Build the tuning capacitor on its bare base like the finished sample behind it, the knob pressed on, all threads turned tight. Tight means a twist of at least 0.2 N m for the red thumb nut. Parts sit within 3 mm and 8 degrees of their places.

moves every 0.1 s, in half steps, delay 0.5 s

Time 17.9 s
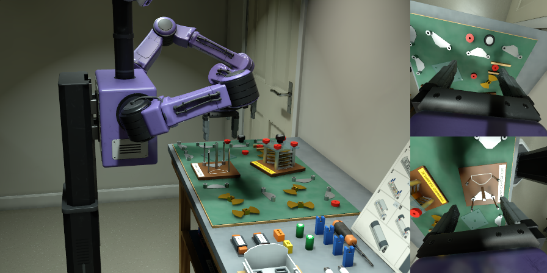C518 R520636667500600501406500466094e526575582 L539643741499600500598500520094e464554754

R590528390498440499500e471550418 L500502500
R590526390498440499500e470552430
R590526390498442499500
R592528391498442499500 L500500500
R590528390498444499500
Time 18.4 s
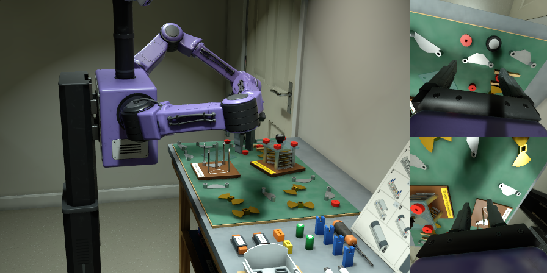C518 R539641643499600501427500431037e523587560 L539655741500600500598500520094e468559755

R588528393500446500500
R583530397500454500500e479528474 Le500500500
R575530409501460498500e487530484
R560532427499470497500
R542528451499480497500
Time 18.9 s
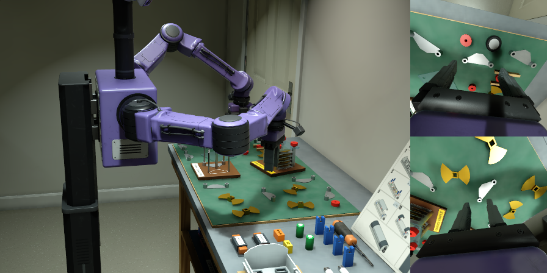C518 R559647618500600500464500407037e516596547 L539655741500600500598500520094e468559755

R522520474498490499500
hold
hold
hold
hold
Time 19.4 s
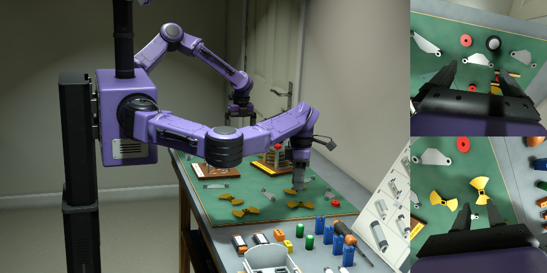C518 R575654599500600500492500400037e513602543 L539655741500600500598500520094e468558755

hold
L498524499
L499546497
L498560499
L500554500
L500534500
hold
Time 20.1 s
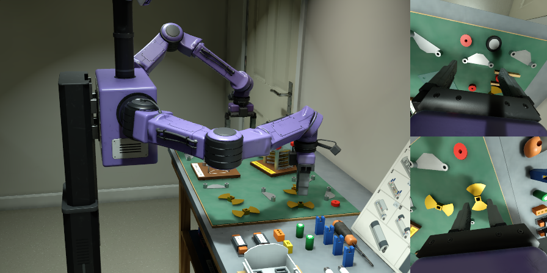C518 R576655598500600500493500400037e513602543 L539655741500600500598500520094e468559755

hold
L498500499500500500479
hold
hold
L500500500
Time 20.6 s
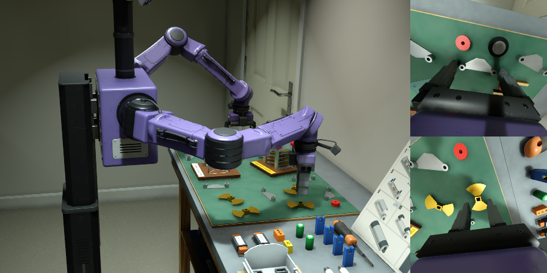C518 R576655598500600500493500400037e513602543 L539666740500600500598500520094e472563755

L500496500
L500478500
L499454497
L497426486e469470499
L489410469
L480412436
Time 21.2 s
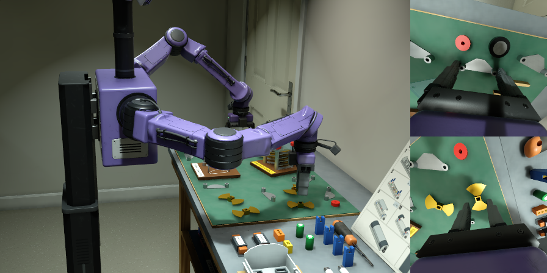C518 R576655598500600500493500400037e513602543 L539666740500600500598500520085e472562755

L471424406
L465442380
R501500498 L462454369
L460464362e499458447
L460470362
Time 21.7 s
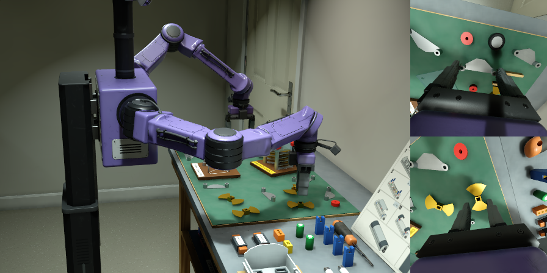C518 R576655598500600500493500400037e513602543 L538653737500600500598500520085e466555753

L460474362
L460476362
L461476361
L458476361
L458478364
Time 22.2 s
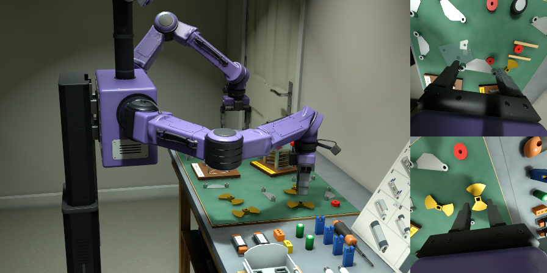C518 R576655598500600500493500400037e513602543 L531641711500600501598500520085e465545742

L461482371
L467490387
L474498406
L483514436
L489526462
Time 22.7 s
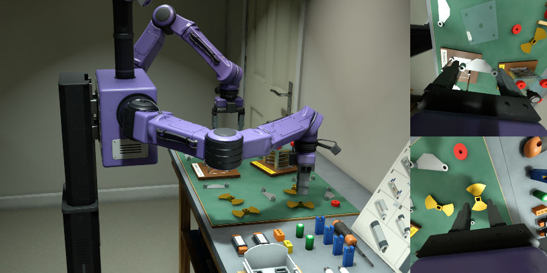C518 R576655598500600500493500400037e513602543 L522636681500600501598500520085e466538725

L496524485
L498514496
hold
hold
hold
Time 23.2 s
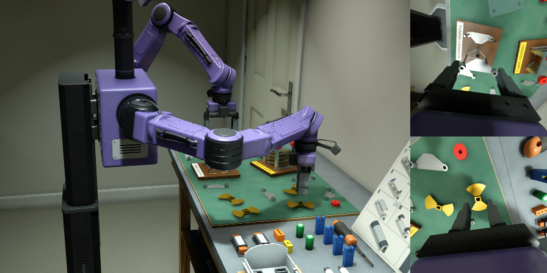C518 R576655598500600500493500400037e513602543 L516635660500600501598500520085e468537712

L500504500e504504505
L499510502
L499520502
L500528500
L500532500
L500530500
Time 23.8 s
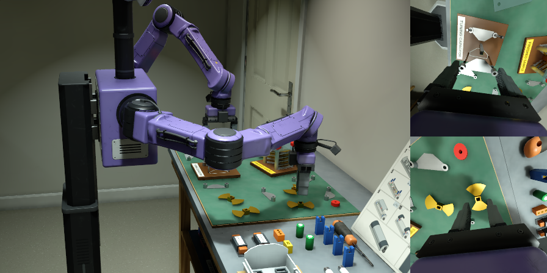C518 R576655598500600500493500400037e513602543 L515638659500600500598500520085e469538712

L500520500
hold
hold
hold
L500522500
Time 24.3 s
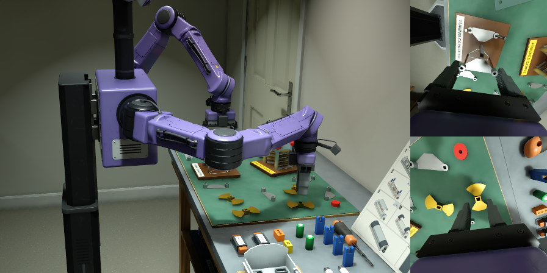C518 R576655598500600500493500400037e513602543 L515643659500600500598500520085e471539711

L500544500
L499568502
L500576500
L500570500
L500556500
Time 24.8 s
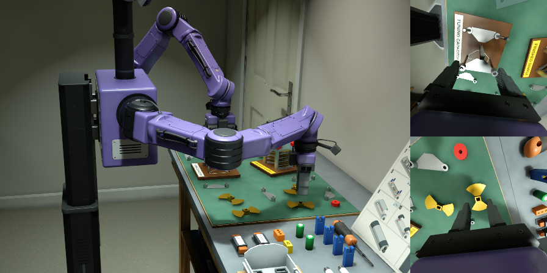C518 R576655598500600500493500400037e513602543 L515645659500600500598500520085e472540710

L500532500
hold
hold
L499500502500500500510
hold
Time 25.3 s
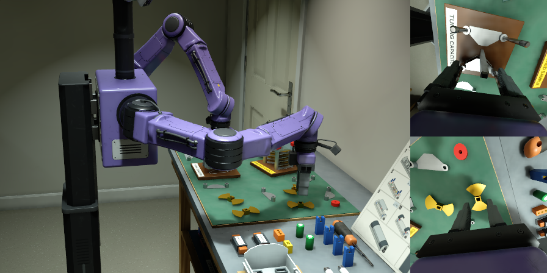C518 R576655598500600500493500400037e513602543 L515660659499600500598501520085e479545705

hold
hold
hold
hold
R499522502 L500478500
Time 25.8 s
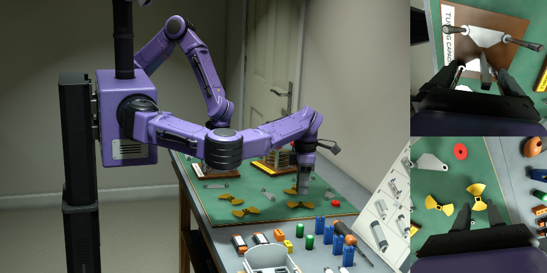C518 R576655598500600500493500400037e513602543 L515662659500600500598500520094e479546704

R499546502501498498500 L500454500
R499560502 L500420500
R499552502 L500400500
R499532502 L501392506
R499514502 L506400513500502500500
R500504500 L521430541e477488552
R500500500500500500470 L537460568500504500500
L552490595500506500500
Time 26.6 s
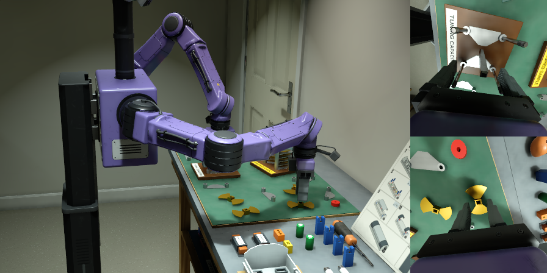C518 R576662598500600500494500400037e513605543 L515653659500600500598500520094e474541708

R502500501 L560506612500510500500
L564516620500510500500
L565520623500510500500
L566522621502510501500
R500496500 L566524621503512499500
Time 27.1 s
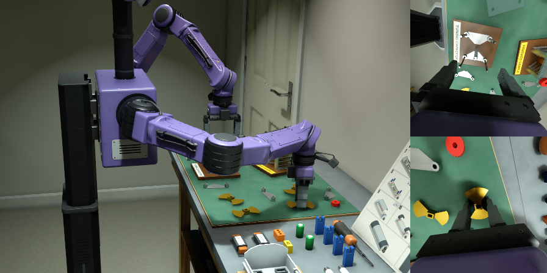C518 R576665598500600500494500400016e513605543 L519636666500600500598500519094e469539720

R500478500 L564524620501512498500
R498454503500502500500 L563524622501512498500
R488434514500508500500 L563524622500512500500e517552554
R472426532500516500500 L563524622500512500500e520556549
R449432555500528500500 L566524621501512498500e520558542
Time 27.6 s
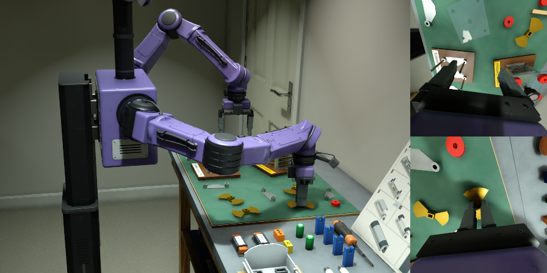C518 R576665598500600500494500400015e513605543 L533640692500600499599501511094e472546734

R429442578499540502500 L566524621501512498500
R413454594499548502500e513474516 L564526620501510498500
R408460602501554503500e520470528 L564526617501510498500
R405464607502558501500e524470536 L561528610501508498500
R405466607502562501500e528462545 L557528598501508498500
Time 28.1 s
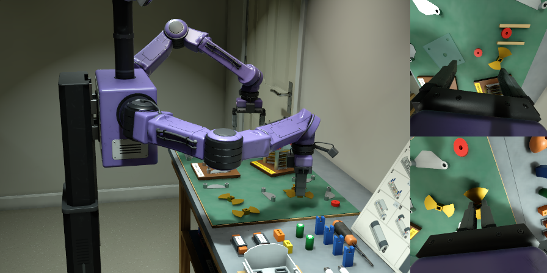C518 R573654602501600500488500401015e513600542 L547645719499600499600501501094e476557746

R403468606501564503500e531460554 L544528578
R403470606501566503500 L530526552501504498500
R403470606499564502500 L518516527
R403470606500564500500
R401470605500560500500e522442589
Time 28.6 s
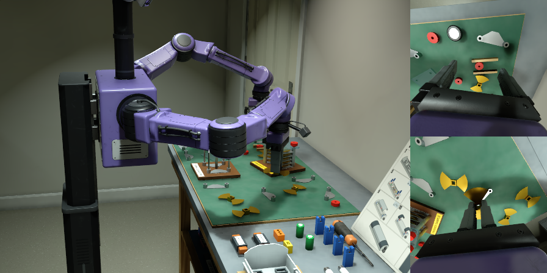C518 R555644622501600500452500412015e517593548 L561651745499600500600501494094e483572749

R404472604502558501500e516444595
R409478600502550501500e510450596
R416482593502544501500e504452592
R433492575502532501500
R449500555502522501500
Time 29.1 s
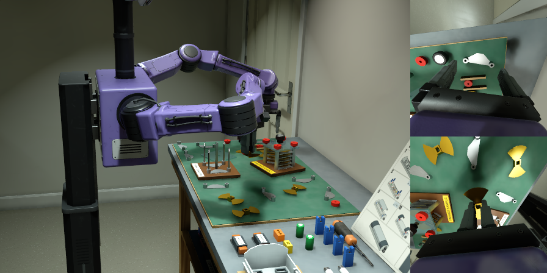C518 R534637645501600499417500445015e523581564 L566655754499600500600501492094e486578748

R473504530502512501500
hold
R499500502
R500500500
hold
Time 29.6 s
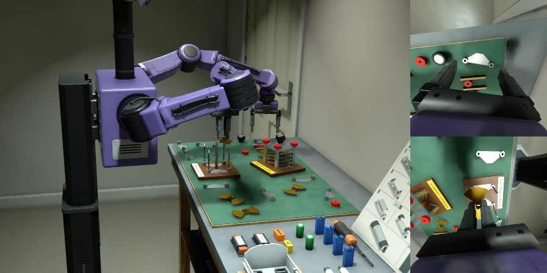C518 R516634665500600499403500476015e524572583 L566655754500600500600500492094e486578748

hold
R499504502
R499510502
R500514500
R500516500
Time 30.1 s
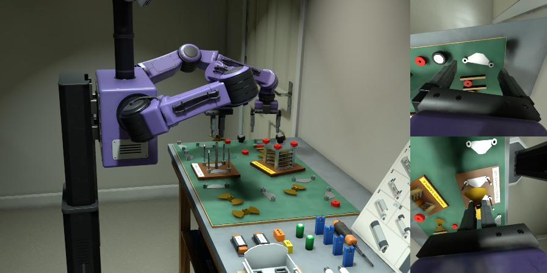C518 R514634668500600500402500480015e524571585 L566655754500600500600500492094e486578748

R498516499
R498518499
R500528500
R500542500e509528504
R500560500e513538506
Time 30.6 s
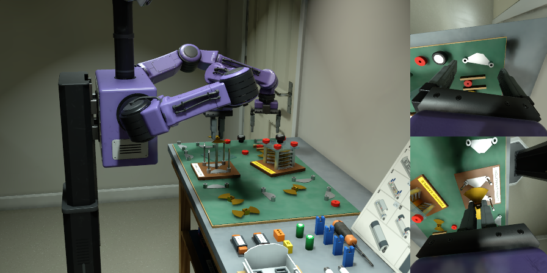C518 R513636668500600500402500479015e525572585 L566655754500600500600500492094e486578748

R498570499e514544504
R498576499e513544506
R498576499e511544509
R500564500
R500548500
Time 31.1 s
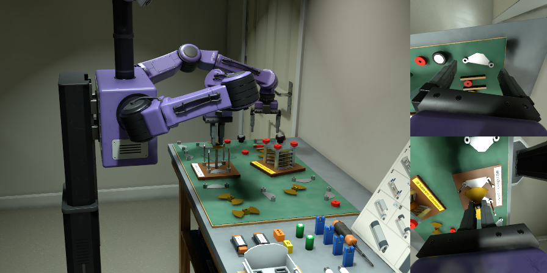C518 R513644668500600500402500479015e526576586 L566655754500600500600500492094e486578748

R500526500
hold
R500502500
R500500500500500500515
hold
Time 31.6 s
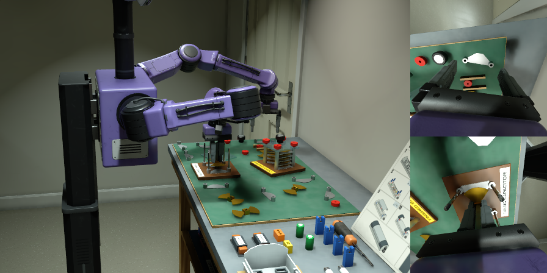C518 R513659668500600500402500479015e528585588 L566655754500600500600500492094e486578748

hold
hold
hold
hold
hold
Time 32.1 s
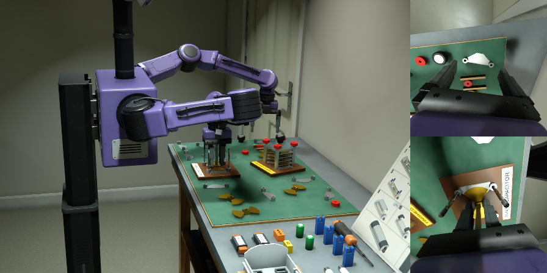C518 R513660668500600500402500479030e529586588 L566655754500600500600500492094e486578748

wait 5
R500478500
R500454500
R500420500e491458489
R498398499e486448488
R501388498e483446489
R508394498e482446488
R534422492e488468482
R565452486e496490478
R601482478500498500500e502512475
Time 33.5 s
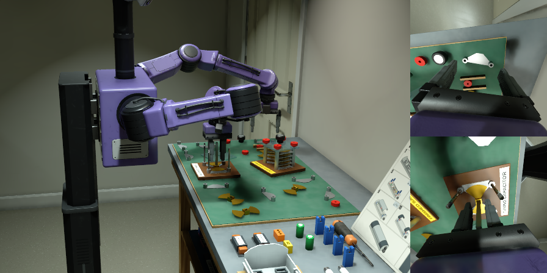C518 R513651668500600500402500479030e527579586 L566655754500600500600500492094e486578748

R621498473500498500540e507526476
R633510471500498500540e509534479
R635514470498500499540e509536487 L500500500
R635520470499500497524e509534497
R635522470499498497500e509536504
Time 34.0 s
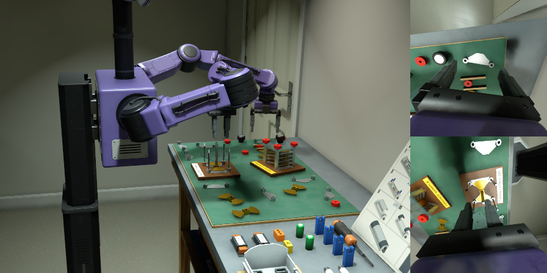C518 R520633666500600500402500479030e525573582 L566655754500600500600500492094e486578748

R637524471e509536511
R635528470e512540525
R634536472
R627546472
R611560478
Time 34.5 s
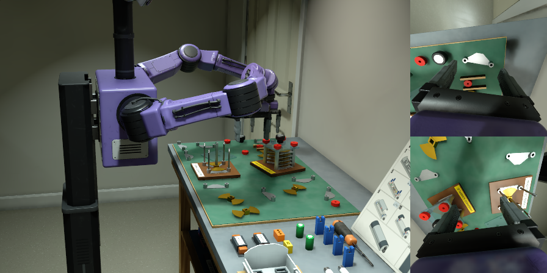C518 R549635660500600500402499478094e527581579 L566655754500600500600500492094e486578748

R590570481501498498500
R559570487
R533560493
R513538499499500497500e502524511
Re501514503
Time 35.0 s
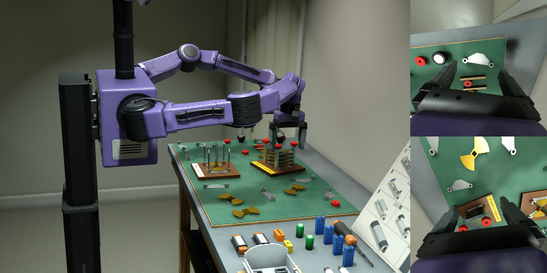C518 R578643653499600500403499477094e529589587 L566655754500600500600500492094e486578748

hold
hold
hold
R500522500
R502546501
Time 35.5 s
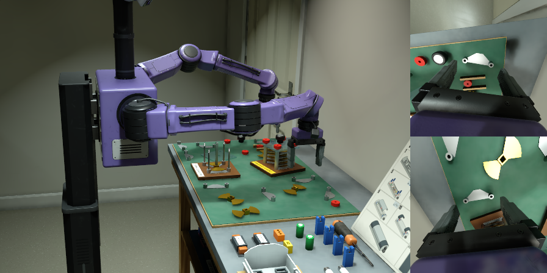C518 R588655651499600500403499476094e529596592 L566655754500600500600500492094e486578748

R500560500
R500554500
R500534500
hold
hold
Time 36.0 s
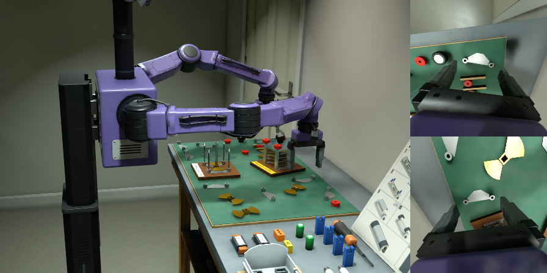C518 R588658651500600500403500477094e530597592 L566655754500600500600500492094e486578748

R500498500500500500479
hold
hold
hold
R500496500
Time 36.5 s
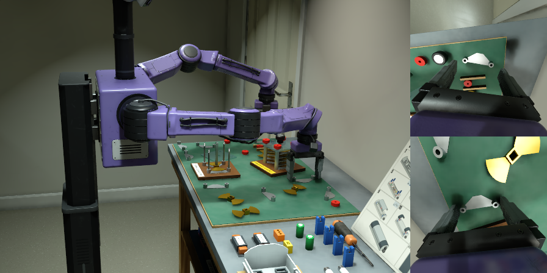C518 R588666651500600500403500477094e529600593 L566655754500600500600500492094e486578748

R500478500
R497454501e502482494
R491422503e499466487
R477400506e499454483
R451392516e496446471
R422400523500502500500e496442466
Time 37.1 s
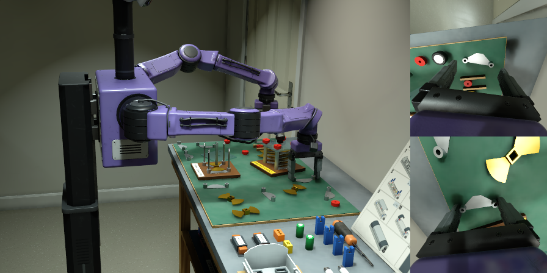C518 R589665651500600500403500477085e529600593 L566655754500600500600500492094e486578748

R396418534e493446464
R381436538e491450470
R371454542e492458480
R366466543e492464487
R364474542501502503500
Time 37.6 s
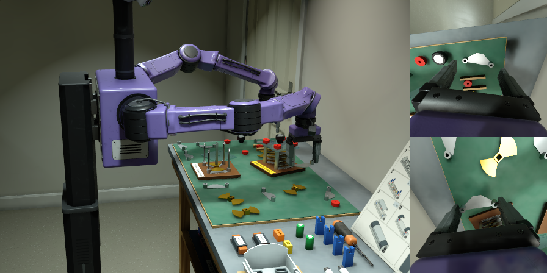C518 R584647653501600500403501477085e529590588 L566655754500600500600500492094e486578748

R363476543
R363478543e491462518
R363482543e489464527
R363486543499502502500e489466534
R367492544e488468543
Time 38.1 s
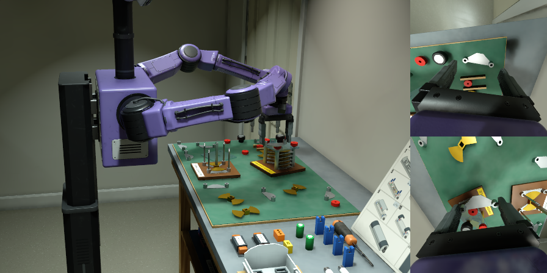C518 R557635662501600500403501478085e527581583 L566655754500600500600500492094e486578748

R381506538e492478545
R401522533
R436536520
R467542509
R489532502
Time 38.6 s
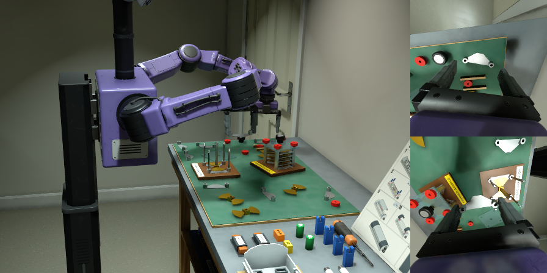C518 R528631671501600500402501479085e525572588 L566655754500600500600500492094e486578748

hold
R500504500
hold
hold
R500504500
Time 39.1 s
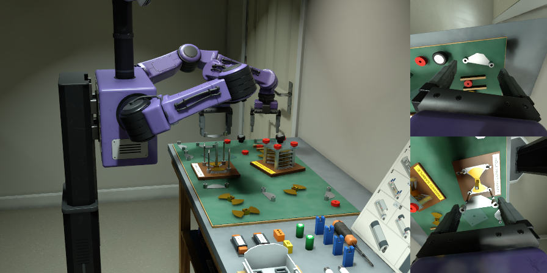C518 R512636676501600500402500479085e525572594 L566655754500600500600500492094e486578748

R501510498
R501522498
R500530500e508522503
R500534500
R498530499
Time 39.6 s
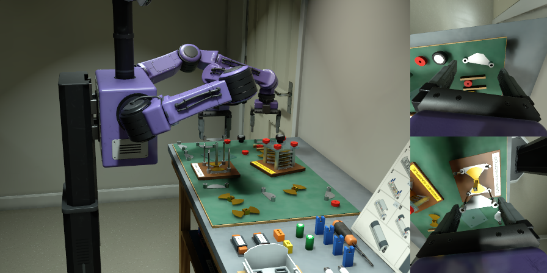C518 R511638677500600500402500479085e525572594 L566655754500600500600500492094e486578748

R498520499
hold
R500502500
hold
hold
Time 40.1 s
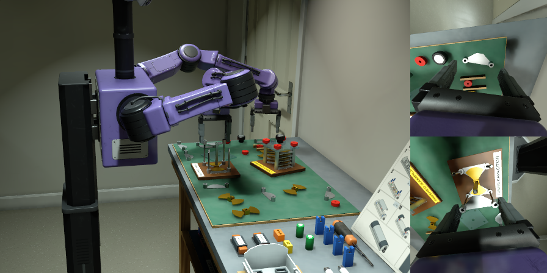C518 R512643677500600500402500479085e526576595 L566655754500600500600500492094e486578748

R500516500
R500534500
R498554499
R500562500e509538504
R498556499
R500544500
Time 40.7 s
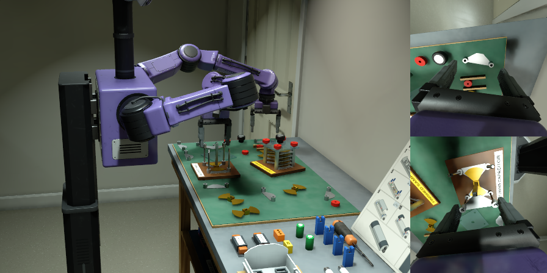C518 R512645676500600500402500479085e526577595 L566655754500600500600500492094e486578748

R500524500
hold
hold
R498500499500500500510
hold
